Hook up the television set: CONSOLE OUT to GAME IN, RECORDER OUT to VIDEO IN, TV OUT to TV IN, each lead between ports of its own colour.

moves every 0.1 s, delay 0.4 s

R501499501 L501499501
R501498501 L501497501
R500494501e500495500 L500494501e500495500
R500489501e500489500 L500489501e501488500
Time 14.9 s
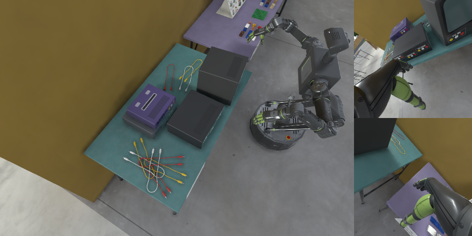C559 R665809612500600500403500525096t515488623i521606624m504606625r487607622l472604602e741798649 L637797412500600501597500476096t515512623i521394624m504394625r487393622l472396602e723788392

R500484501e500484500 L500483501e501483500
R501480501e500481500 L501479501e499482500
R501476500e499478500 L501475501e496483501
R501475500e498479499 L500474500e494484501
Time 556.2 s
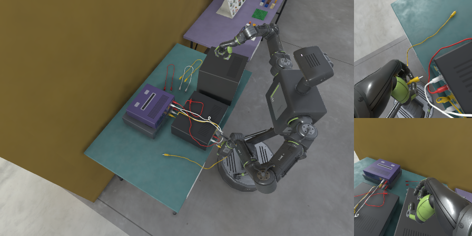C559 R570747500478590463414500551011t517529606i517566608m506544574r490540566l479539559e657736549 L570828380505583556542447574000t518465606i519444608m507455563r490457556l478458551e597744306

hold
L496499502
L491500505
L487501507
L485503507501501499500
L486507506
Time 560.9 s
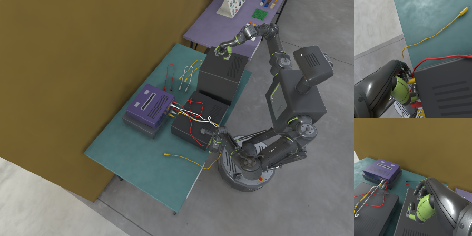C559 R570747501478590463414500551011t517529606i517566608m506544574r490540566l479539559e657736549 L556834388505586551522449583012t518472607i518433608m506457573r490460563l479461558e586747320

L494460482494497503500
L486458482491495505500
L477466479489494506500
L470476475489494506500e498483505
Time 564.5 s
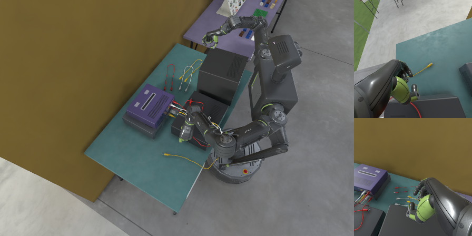C559 R551747526475590465418500558011t517529606i517566608m506544574r490540566l479539559e641736568 L503806390485596523522480596011t517471607i518434608m506457574r490460566l479461560e554729342

L487545489494498504500
L491546493496498503500e495537515
L494545495497498503500
L496542495498499502500
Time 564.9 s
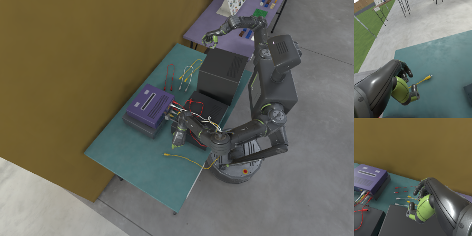C559 R551747526475590465418500558011t517529606i517566608m506544574r490540566l479539559e641736568 L491819382477597511517493598011t517471607i518434608m506457574r490460566l479461560e550737348

L498534497498500502500
L500526498
L500514499
hold
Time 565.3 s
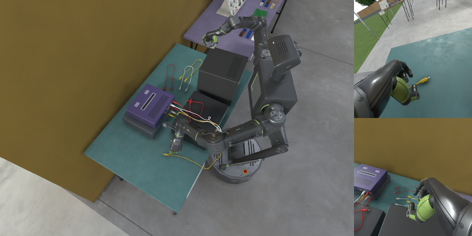C559 R551747526475590465418500558011t517529606i517566608m506544574r490540566l479539559e641737568 L487839379474596506515498599011t517471607i518434608m506457574r490460566l479461560e548752355

hold
L502499499500499500500
hold
hold
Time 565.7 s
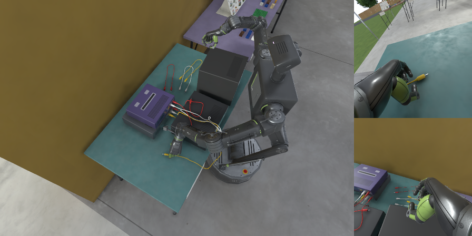C559 R551747526475590465418500558011t517529606i517566608m506544574r490540566l479539559e641737568 L487846379473596504515500599011t517471607i518434608m506457574r490460566l479461560e549757358

hold
L493501496
L486504494500499500500
L487508494
L492510496
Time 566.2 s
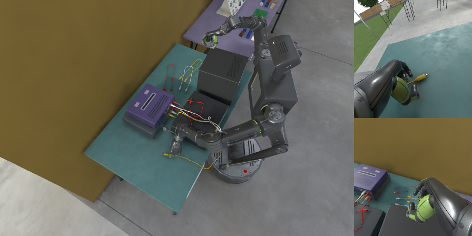C559 R551747526475590465418500558011t517529606i517566608m506544574r490540566l479539559e641736568 L487846379473596504515500599011t517471607i518434608m506457574r490460566l479461560e549757358

L497511498
L499509499
L501507499
L501505499e500502505
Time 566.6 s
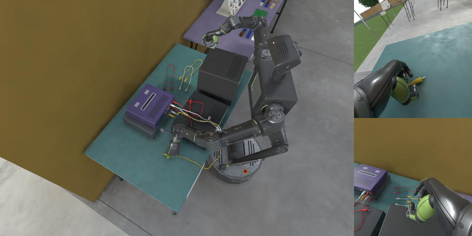C559 R551747526475590465418500558011t517529606i517566608m506544574r490540566l479539559e641736568 L482848377473596504514500599011t517471607i518434608m506457574r490460566l479461560e549759361

hold
hold
hold
hold
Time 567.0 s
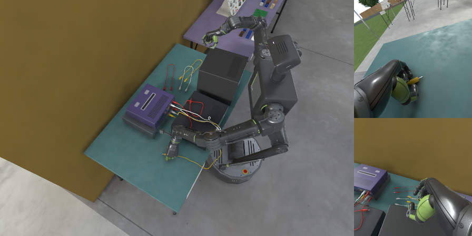C559 R551747526475590465418500558011t517529606i517566608m506544574r490540566l479539559e641736568 L481852377473596504514500599011t517471607i518434608m506457574r490460566l479461560e549763363

L501499499t500501500i500501500
L500498499t500497500i500505500
Lt500496500
Li500505500
Lt500497500i500505500
Li501505500
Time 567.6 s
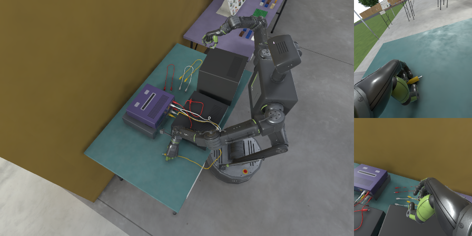C559 R551747526475590465418500558011t517529606i517566608m506544574r490540566l479539559e641736568 L481853377473596504514500599010t517471606i518434608m506457574r490460566l479461560e549763364

L501499499t500498500i501505500
Lt501499498i501503498l500500499
Lt501491495i501508494m500500497r500500498l500500497
Lt502484491i503514490r500500497l501500497
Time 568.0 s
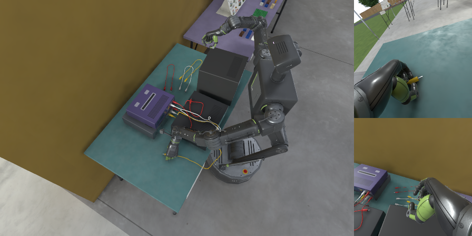C559 R551747526475590465418500558011t517529606i517566608m506544574r490540566l479539559e641736568 L481853377473596504514500599003t517467606i518440608m506457574r490460566l479461560e549763364

Lt502484491i503514491m500500497r500500497
Lt502483491i503516491m500500497r500500497l501499498
Lm500500497r500500497l501500498
Lm500500497l500500498
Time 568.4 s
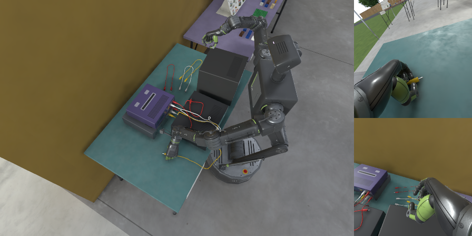C559 R551747526475590465418500558011t517529606i517566608m506544574r490540566l479539559e641736568 L481853377473596504514500599001t518466605i519444607m507457572r490460564l478461558e549763364

L501500500i503516490m500500497r500500497l500500498
hold
L501500499m500500497r500499497l500499498
hold
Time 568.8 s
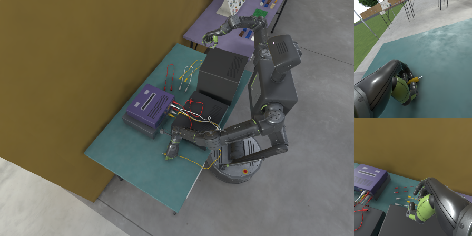C559 R551747526475590465418500558011t517529606i517566608m506544574r490540566l479539559e641736568 L481853377473596504514500599000t518465606i519444607m507457569r490460561l479460556e549763364

L501501499
Lm500499498r500499499l500499499
L501498499
L501495499
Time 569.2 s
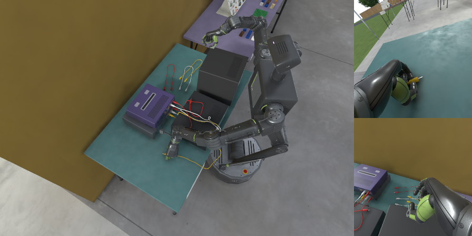C559 R551747526475590465418500558011t517529606i517566608m506544574r490540566l479539559e641736568 L481853377473596504514500599000t518465606i519444607m507456565r490459558l479460553e549763364

L501491499m500499500r499499499l500499499
L501489499
L501492499
hold
hold
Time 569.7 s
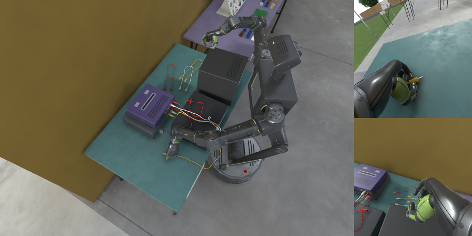C559 R550747526475590465418500558011t517529606i517566608m506544574r490540566l479539559e641736568 L481851377473596504514500599000t518465606i519444607m507455563r490458556l478458551e549762363

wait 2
L502486499
L504471499
L506458499e499470482
L507452499501502500500e500466480
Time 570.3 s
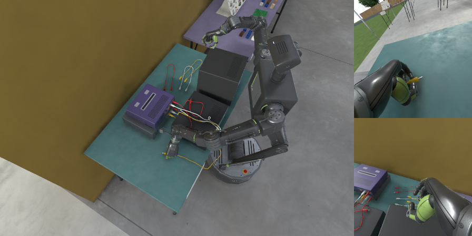C559 R551747526475590465418500558011t517529606i517566608m506544574r490540566l479539559e641736568 L481849377473596504514500599001t518465606i519444607m507455563r490458556l478458551e548760362

L507448499501503499500e503467479
L508448500502503499500e505468480
Re500499500 L508448501503504499500e507469480
L508449501503505499500e509472481
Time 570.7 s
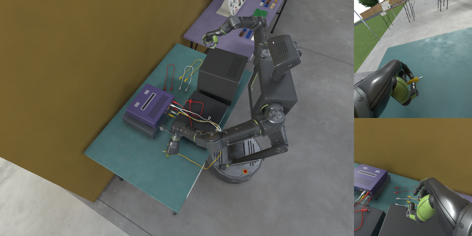C559 R551747526475590465418500558011t517529606i517566608m506544574r490540566l479539559e641736568 L482839377473596504514500599001t518465606i519444607m507455563r490458556l478458551e548753357

L509450502503506498500e510473483
L510449503503507498500e512473483
L512450506504508498500e512476485
L514452510505508497500e512478487
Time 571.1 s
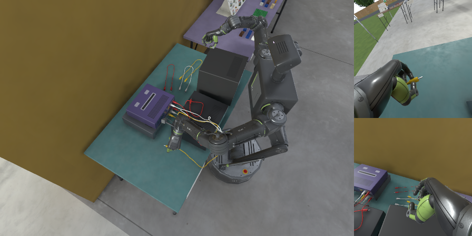C559 R551747526475590465418500558011t517529606i517566608m506544574r490540566l479539559e641736568 L486813378474596509520496598001t518465606i519444607m507455563r490458556l478458551e551735345

L517455514505508497500e510481491
L520458519505509497500e509482494
L523462524505508497500e507483497
L525467528505507498500e503486502
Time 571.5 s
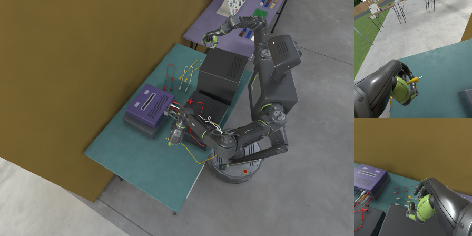C559 R551747526475590465418500558011t517529606i517566608m506544574r490540566l479539559e641736568 L490794380477596515529491595001t518465606i519444607m507455563r490458556l478458551e556727339

L526473532504507498500e500487506
L528477535505507497500e498488509
L528483537506506496500e496490512
L526490538506506497500e494493515
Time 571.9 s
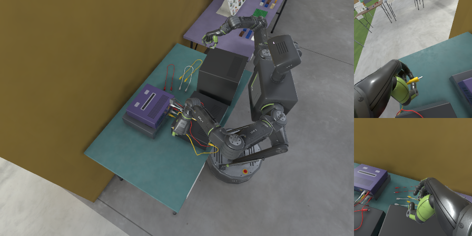C559 R551747526475590465418500558011t517529606i517566608m506544574r490540566l479539559e641736568 L500774390484595526540482590001t518465606i519444607m507455563r490458556l478458551e560717336

L522500541507505497500
L517510542508504496500
L510522538508502496500
L503532534507501497500
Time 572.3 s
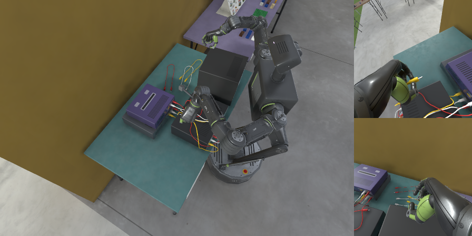C559 R551747526475590465418500558011t517529606i517566608m506544574r490540566l479539559e641736568 L511766404491594534547475584001t518465606i519444607m507455563r490458556l478458551e559713340

L498538529507500497500
L494541525507499497500e487523518
L490542521506498497500e489523517
L487544518505498497500e490526517
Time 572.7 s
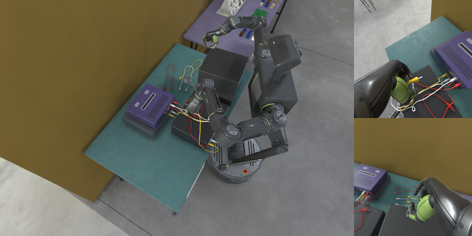C559 R551747526475590465418500558011t517529606i517566608m506544574r490540566l479539559e641736568 L518772425498590545550462578001t518465606i519444607m507455563r490458556l478458551e552717351

L483545513504497497500e492528515
L479543509504497497500
L479542507503498498500
L481537507501498499500
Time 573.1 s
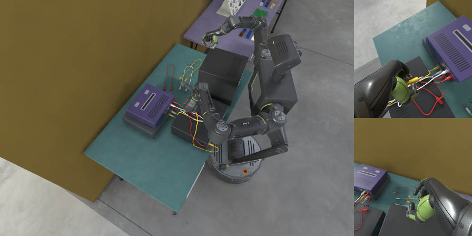C559 R551747526475590465418500558011t517529606i517566608m506544574r490540566l479539559e641736568 L516788436501586552547454575001t518465606i519444607m507455563r490458556l478458551e548725357

L484530506
L488523504501499500500
L494512501
hold
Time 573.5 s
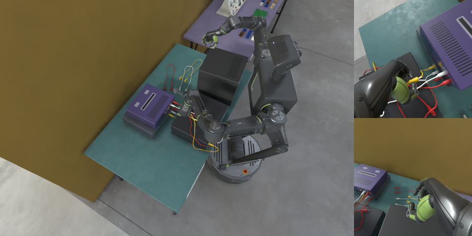C559 R551747526475590465418500558011t517529606i517566608m506544574r490540566l479539559e641737568 L508808441504583556542448574001t518465606i519444607m507455563r490458556l478458551e545738364

hold
hold
hold
L496499502
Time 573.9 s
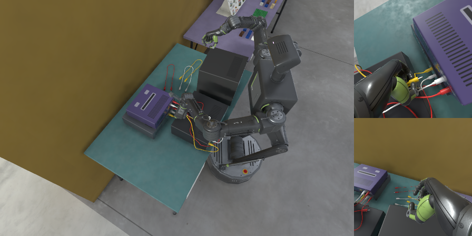C559 R551747526475590465418500558011t517529606i517566608m506544574r490540566l479539559e641737568 L502819444504582557541447574001t518465606i519444607m507455563r490458556l478458551e544745369

L491499506500499500500
L487501509e498501518
L485502509500498500500
L486505508
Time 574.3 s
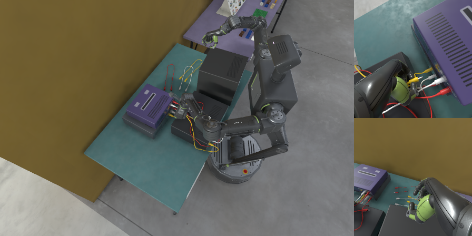C559 R551747526475590465418500558011t517529606i517566608m506544574r490540566l479539559e641737568 L502818444504582557541447574001t518465606i519444607m507455563r490458556l478458551e544745369

L489508507500499500500
L493508504
L497508502500499501500
L499504500
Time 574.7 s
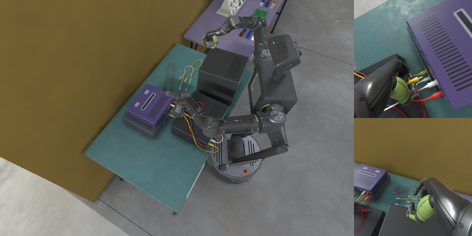C559 R551747526475590465418500558011t517529606i517566608m506544574r490540566l479539559e641737568 L496819448503582557539447575001t518465606i519444607m507455563r490458556l478458551e544747377

hold
L501499499
hold
hold
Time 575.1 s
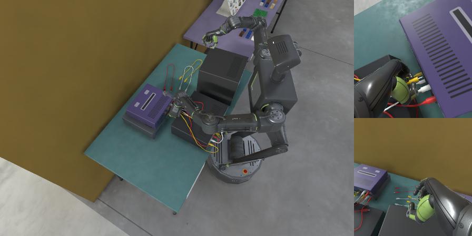C559 R551747526475590465418500558011t517529606i517566608m506544574r490540566l479539559e641737568 L493824450502583556539447576001t518465606i519444607m507455563r490458556l478458551e544749381

L499500500
L496500502500500499500
L495499503
L496499502
L496499501500499499500
L496499501500498499500
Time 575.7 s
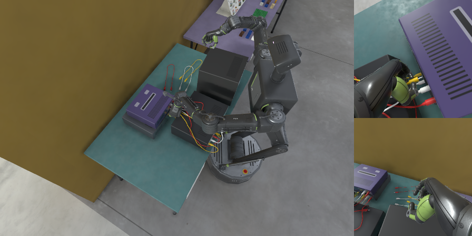C559 R551747526475590465418500558011t517529606i517566608m506544574r490540566l479539559e641737568 L492824450502583556539447576001t518465606i519444607m507455563r490458556l478458551e544750383

L497498501
hold
hold
L497499501499497499500
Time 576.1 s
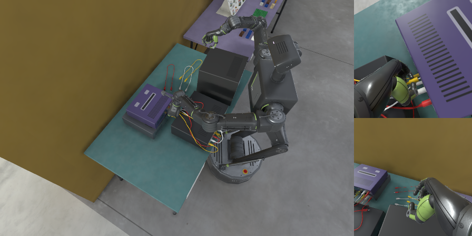C559 R551747526475590465418500558011t517529606i517566608m506544574r490540566l479539559e641737568 L490824451503583556537447576001t517465606i519444608m507455563r490458556l478458551e545751385

L496499502498495497500
L494498503498494497500
L493498503498493497500
L492499504499493497500t507484491i504516488r500499500
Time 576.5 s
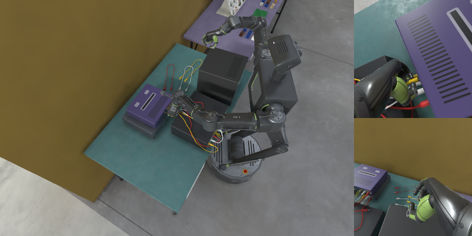C559 R551747526475590465418500558011t517529606i517566608m506544574r490540566l479539559e641736568 L490824452502583556536447577001t516465606i519444608m507455563r490458556l478458551e545751386

L492499504499494497500
L491498505499495497500t506484491i504516489
L491498504499496498500
hold
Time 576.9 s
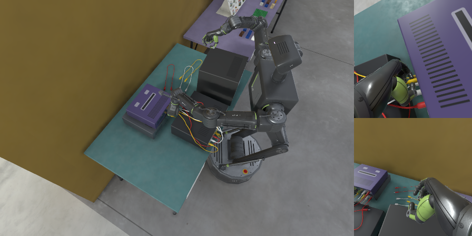C559 R551747526475590465418500558011t517529606i517566608m506544574r490540566l479539559e641737568 L489824452501585553525448582000t514464605i519444608m507455563r490458556l478458551e546752394

L495500502
L495500502500500500500
hold
hold
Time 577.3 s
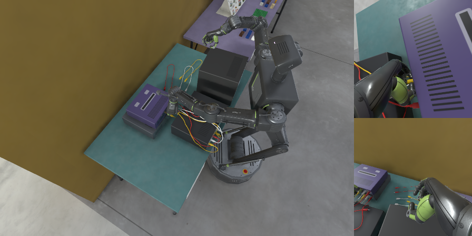C559 R551747526475590465418500558011t517529606i517566608m506544574r490540566l479539559e641737568 L487823453501585552518449584000t512464604i519444607m507455563r490457556l478458551e547752400

L498499500t506488494i503513493
L501499498t502496498i501505498e498504492
L502499499t500501500i500499500e500506493
L501499499t500503500i500497500e501504498
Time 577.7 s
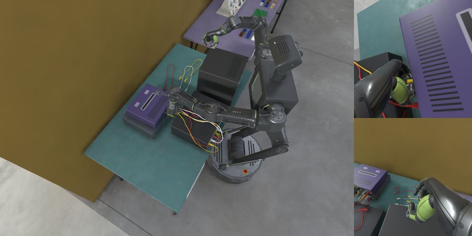C559 R551747526475590465418500558011t517529606i517566608m506544574r490540566l479539559e641737568 L487823453501585552517449584000t512464604i519444607m507455563r490457556l478458551e548753401

Lt500506500i500496500
Lt503508502i499493500m500501505r500502503l501502503
L503495496t504506502m500501506r500501503l501503504
L504490492t504502501m500500506r500502506l500501503
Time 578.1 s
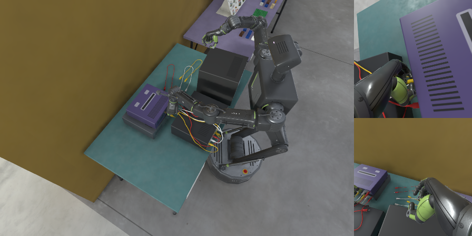C559 R550748527475590465418500558011t517529606i517566608m506544574r490540566l479539559e641736568 L487823453501585552518449584001t512465605i518442607m507455563r490457556l478458551e547754398

L503484488t503499500m500500506l500501502
L504480485500501500500m500501505l500500502
L507478484499505500500r500500502
L510480485497510500500r500500502l500500502
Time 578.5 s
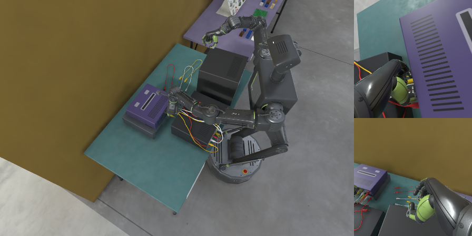C559 R551748527475590465418500558011t517529606i517566608m506544574r490540566l479539559e641736568 L488823453501585552518449584012t514472606i518436607m507456567r490458558l478460553e547754397

L512485489496515501500r500500502
L513492493495517501500r500500502l501500502
L514496496495518501500
L515498498496518501500
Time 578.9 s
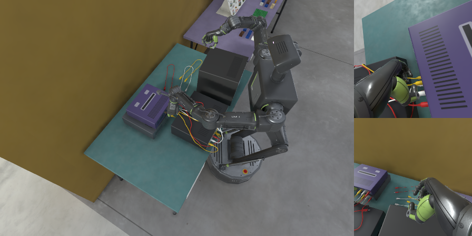C559 R551747526475590465418500557011t517529606i517566608m506544574r490540566l479539559e641736568 L489816447502586551520449584011t517472606i517434608m507457573r490459563l478460556e545750387

L517499498496517502500l500500501e499494493
L519499497495517502500
L520499498495518502500
L521499497496518503500
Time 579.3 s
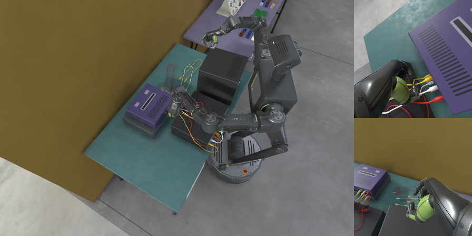C559 R551747526475590465418500558011t517529606i517566608m506544574r490540566l479539559e641736568 L495812444513589543541456580011t517471606i517434608m507457574r490459565l479460558e544747381

L522498498496517503500l501501501
L523499497496517503500
L523499498497518504500
L523499497497518504500e501493490
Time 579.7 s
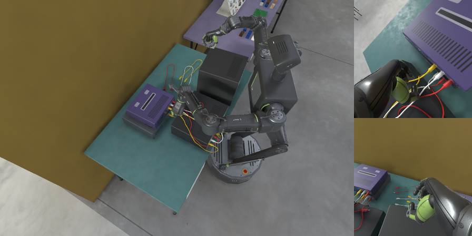C559 R551747526475590465418500558011t517529606i517566608m506544574r490540566l479539559e641736568 L504812443521593530565464567011t517471606i517434608m507457574r490459566l478460559e544744375

L524499497497518504500e500492494
Re499502500 L524499498497517504500
L525499497497517504500
L523496498498518505500
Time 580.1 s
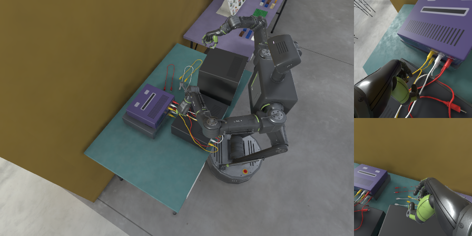C559 R551747526475590465418500558011t517529606i517566608m506544574r490540566l479539559e641736568 L514812442522596520583471549011t517471606i517434608m507457574r490459566l479461560e544742370

L523499497498518504500
L522497498498517504500
L522497498499517505500
L522496498499518505500
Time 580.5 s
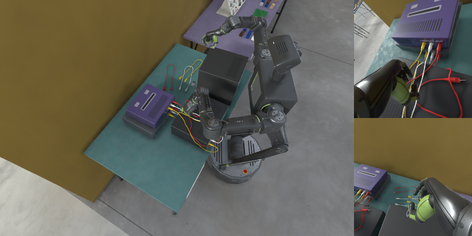C559 R551747526475590465418500558011t517529606i517566608m506544574r490540566l479539559e641736568 L524812440519598509594479526011t517471606i517434608m507457574r490459566l479461560e544738367

L521494497499517505500
L519494498500517505500
L516498498500516505500e502495494
Re500500500 L513504498500515505500
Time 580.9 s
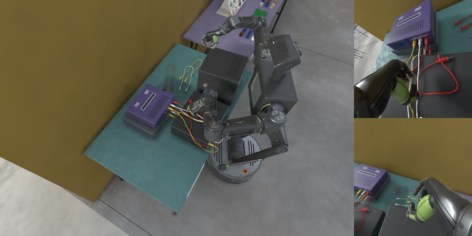C559 R551747526475590465418500558011t517529606i517566608m506544574r490540566l479539559e641736568 L533811439514599502599486500011t517471606i517434608m507457574r490459566l479461560e545737363

L509513499500511503500
L505517499501507502500
L503513499501504501500
L501503499
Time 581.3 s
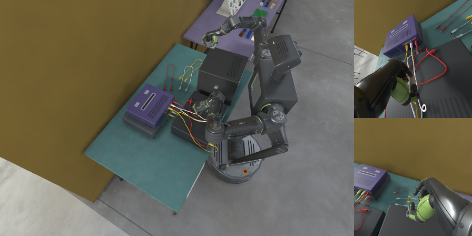C559 R551747526475590465418500558011t517529606i517566608m506544574r490540566l479539559e640737568 L540810439507600499597493478011t517471606i517434608m507457574r490459566l479461560e546735361

hold
L501499499
hold
hold
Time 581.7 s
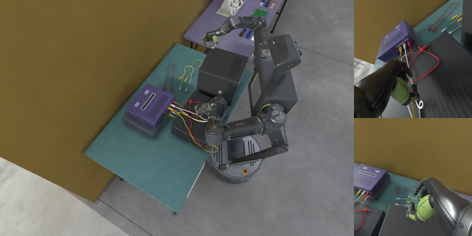C559 R551748526476590465418500558011t517529606i517566608m506544574r490540566l479539559e641736568 L542816439503600499594497465011t517471606i517434608m507457574r490459566l479461560e546739360

L500501504
L500502509
L500504513
L500506513500499500500
L501509508
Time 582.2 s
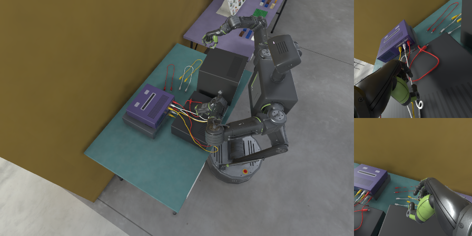C559 R551747526475590465418500558011t517529606i517566608m506544574r490540566l479539559e641736568 L542816439503600499594497465011t517471606i517434608m507457574r490459566l479461560e546739360

L501510503500500500500
L501509500
L501507499
L501505499
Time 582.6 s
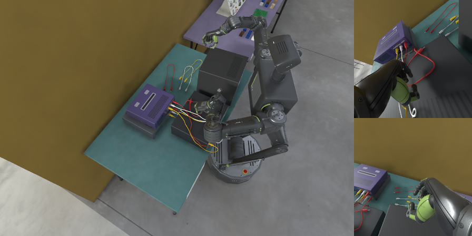C559 R551747527475590465418500558011t517529606i517566608m506544574r490540566l479539559e641736568 L542818444503600499594496466011t517471606i517434608m507457574r490459566l479461560e545741365

L501504499
hold
hold
Lt500495501i500504501
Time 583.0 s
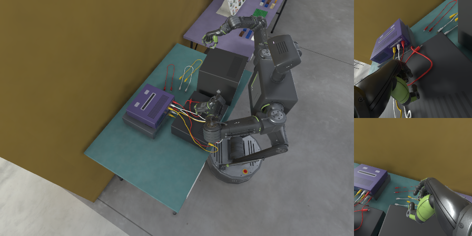C559 R551747526475590465418500558011t517529606i517566608m506544574r490540566l479539559e641736568 L542823445504600499594496466011t517471606i517434608m507457574r490459566l479461560e545745367

hold
Lt500496500i500505500
Li501505500
Li500505500
Lt500499500i500505500
